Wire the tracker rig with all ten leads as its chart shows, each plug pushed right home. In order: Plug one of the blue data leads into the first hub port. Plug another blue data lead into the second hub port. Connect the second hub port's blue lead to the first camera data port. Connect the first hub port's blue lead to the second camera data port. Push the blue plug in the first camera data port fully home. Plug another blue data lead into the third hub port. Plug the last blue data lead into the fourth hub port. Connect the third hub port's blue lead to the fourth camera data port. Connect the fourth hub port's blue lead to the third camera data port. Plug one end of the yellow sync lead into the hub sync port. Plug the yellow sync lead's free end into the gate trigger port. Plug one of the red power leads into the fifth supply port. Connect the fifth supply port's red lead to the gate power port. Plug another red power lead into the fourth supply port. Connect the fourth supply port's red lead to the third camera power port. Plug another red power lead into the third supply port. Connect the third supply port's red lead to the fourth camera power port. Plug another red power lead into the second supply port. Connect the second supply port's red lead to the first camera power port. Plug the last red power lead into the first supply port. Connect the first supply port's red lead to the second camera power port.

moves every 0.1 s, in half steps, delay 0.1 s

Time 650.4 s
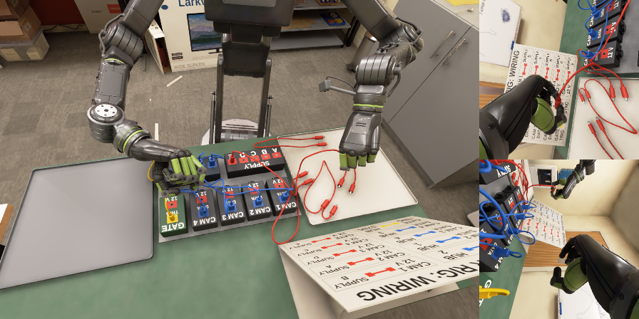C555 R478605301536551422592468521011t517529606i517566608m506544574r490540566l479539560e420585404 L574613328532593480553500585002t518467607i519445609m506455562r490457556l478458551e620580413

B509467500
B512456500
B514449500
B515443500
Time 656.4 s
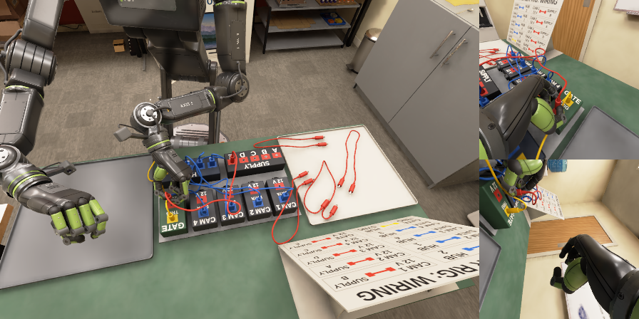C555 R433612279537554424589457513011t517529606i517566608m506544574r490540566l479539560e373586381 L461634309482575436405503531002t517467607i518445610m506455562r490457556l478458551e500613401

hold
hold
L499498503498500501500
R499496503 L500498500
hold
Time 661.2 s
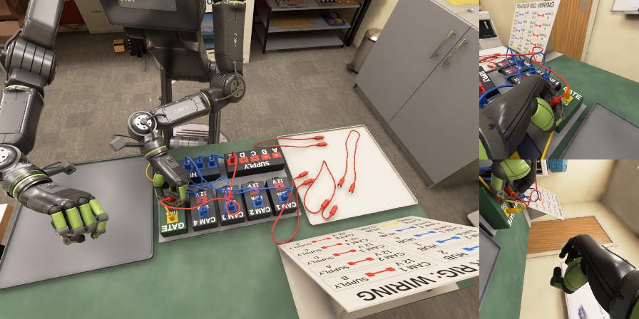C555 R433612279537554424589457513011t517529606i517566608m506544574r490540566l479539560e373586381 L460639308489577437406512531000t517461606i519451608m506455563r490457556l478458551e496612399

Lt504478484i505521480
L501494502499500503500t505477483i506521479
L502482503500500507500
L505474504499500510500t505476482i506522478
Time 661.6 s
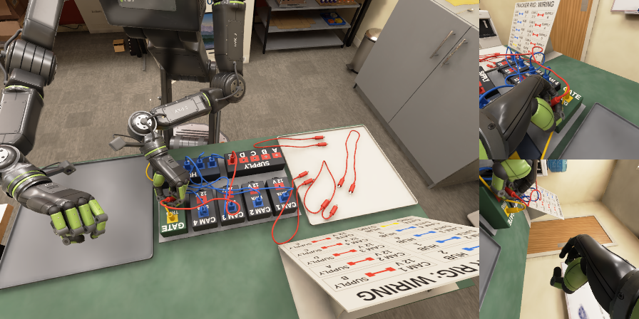C555 R433612279537554424589457513011t517529606i517566608m506544574r490540566l479539560e373586381 L460638308487577437406510532000t517461606i519451608m506455563r490457556l478458551e497612399

L505474504498500513500
L504480502499500510500
L503488501
hold
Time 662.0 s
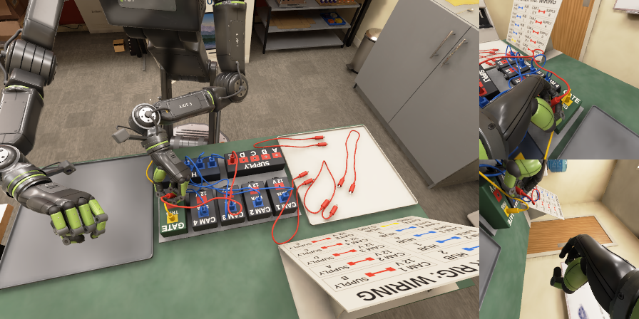C555 R433612279537554424589457513011t517529606i517566608m506544574r490540566l479539560e373586381 L460634309482575437405504532000t517461606i519451608m506455563r490457556l478458551e499613400

hold
R487496513503504501500e471502506
R472492527509508504500e439506519
R449490543518514506500e409500528
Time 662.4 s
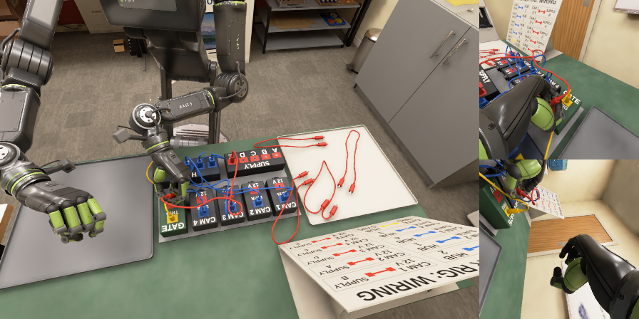C555 R430611281534557425590458508011t517529606i517566608m506544574r490540566l479539560e366587383 L460634309482575437405504532000t517461606i519451608m506455563r490457556l478458551e499613400

R436486556524518504500e390478531
R429486560528520506500e389454529 L499496503
R430486558529520505500e403438525 L499496503
R431488552530518507500 L491484501501498502500
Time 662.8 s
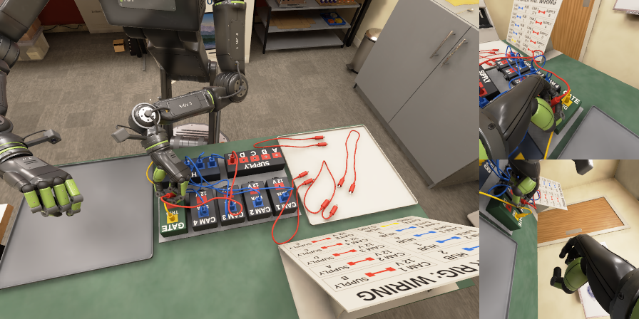C555 R414610293520572433592463487011t517529606i517566608m506544574r490540566l479539560e342578390 L460633309482575437405504532000t517461606i519451608m506455563r490457556l478458551e499612400

R430488550532518506500 L481468500
R429486549532518506500 L462448500
R429486549531518509500 L445436499
R432488549529518508500 L428444498e441472466
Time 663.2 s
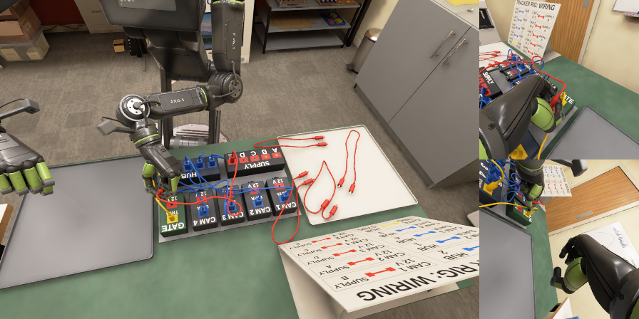C555 R398608304506586450591474467011t517529606i517566608m506544574r490540566l479539560e329565396 L452624308482576437405503531000t517459606i519452608m506455563r490457556l478458551e491610396

R433488551525520506500 L415460499e441464461
R435490554521526503500 L408480496e442452456
R439490557515532502500 L404494496e440444457
R440492558511534503500 L414510497t502493496i501505495e441446466
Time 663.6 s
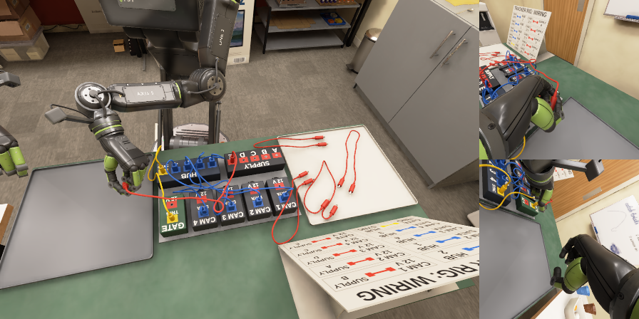C555 R384607314497592462585483450011t517529606i517566608m506544574r490540566l479539560e321560403 L434619307482575437405503531000t516459606i520452608m506455563r490457556l478458551e482603389

R441490560510534501500 L426526499t505477483i506522479e445454480
R441490560512534500500 L451552500e459468488
R440492558512534500500 L474576500e472478494
R440492558510536501500 L490590499500502500500e476484499
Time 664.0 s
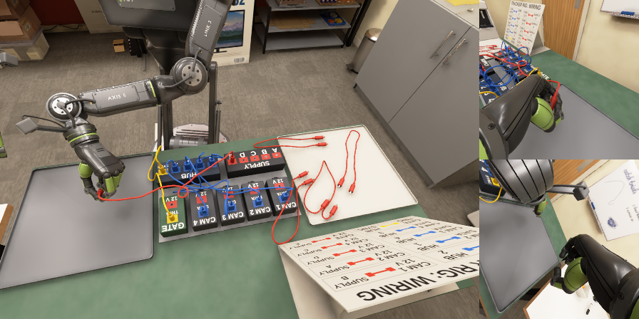C555 R369606327487595471569487428011t517529606i517566608m506544574r490540566l479539560e313556416 L420628306483575437405504531000t516459605i520452608m506455563r490457556l478458551e470593384

R440490558509536499500 L494588501e470488505
R438492560511534498500 L497568502e469494510
R437492562511534498500 L499544503e473498514
R437490565510534496500 L500520504
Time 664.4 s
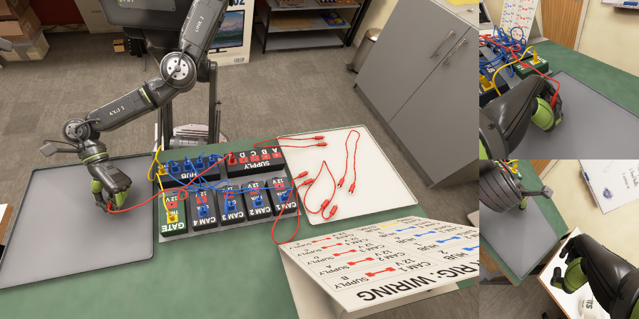C555 R353604342482597484544493410011t517529606i517566608m506544574r490540566l479539560e307552433 L418646306482575437405504531000t516459606i520452608m506455563r490457556l478458551e463591385

R436492568510534496500 L502504503
R437492569510534496500
R440492566510532496500
R453492550507524496500
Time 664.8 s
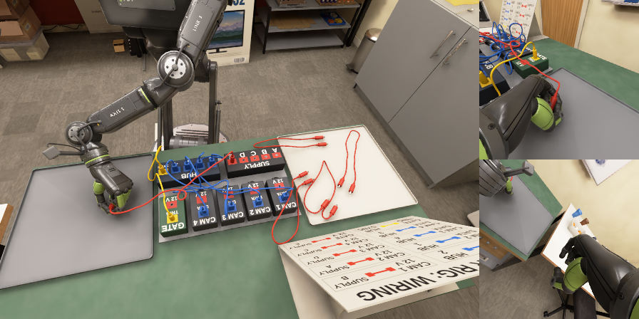C555 R338603357482598495519498402011t517529606i517566608m506544574r490540566l479539560e305546449 L418647306482576437405504531000t516459606i520452608m506455563r490457556l478458551e463591386

R472494534503516498500
R487496517
R497498507
hold
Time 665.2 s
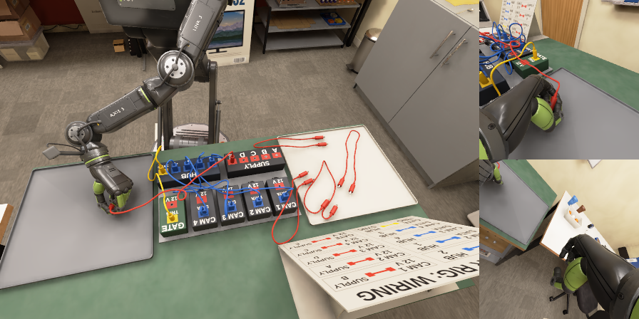C555 R334602361483599497512499401011t517529606i517566608m506544574r490540566l479539560e305544454 L418647306482576437405504531000t516459606i520452608m506455563r490457556l478458551e463591386

hold
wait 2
R503498501
R504498500
hold
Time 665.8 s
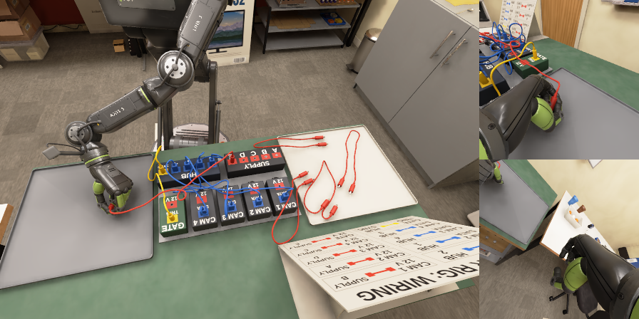C555 R334602361483599498512500401011t517529606i517566608m506544574r490540566l479539560e305545454 L418647306482576437405504531000t516459606i520452608m506455563r490457556l478458551e463591386

hold
hold
L502508503
L503518505
L502512503
